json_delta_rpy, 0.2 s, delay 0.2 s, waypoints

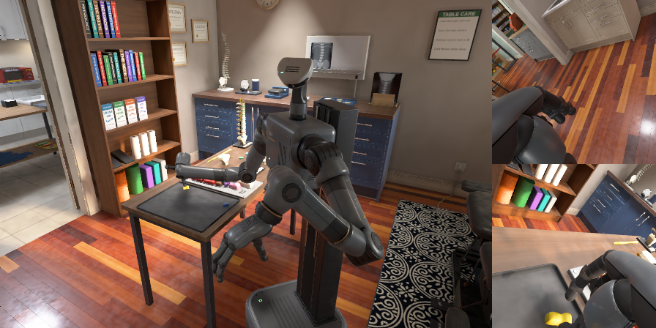R 439 -596 49, 0 -6 -100, -25 -97 6, 15, tips 17 25 123, 25 68 125, 6 44 75, -13 40 66. L 422 454 328, 0 0 -100, -100 0 0, 96, tips 17 13 122, 29 -106 123, 6 -107 125, -18 -107 121. Base. Camera 586 1006 833, -28 -87 -39, -95 31 -1

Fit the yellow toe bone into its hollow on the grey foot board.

{"right": {"position": {"x": -0.6, "y": -0.7, "z": -10.6}, "rotation": {"roll": 0.1, "pitch": -0.1, "yaw": 0.0}, "grip": 0.09, "thumb": {"thumb_x": 0.0, "thumb_y": 5.0, "thumb_z": 0.0}, "index": {"index_x": 0.0, "index_y": -4.0, "index_z": 0.0}, "middle": {"middle_x": 0.0, "middle_y": 0.0, "middle_z": 0.1}, "ring": {"ring_x": -0.2, "ring_y": 0.4, "ring_z": -0.2}}, "left": {"position": {"x": -0.3, "y": 0.1, "z": 0.7}, "rotation": {"roll": 0.0, "pitch": 0.0, "yaw": -0.2}}, "base": {"forward": -0.3, "left": 0.0, "turn_left": 0.0}}
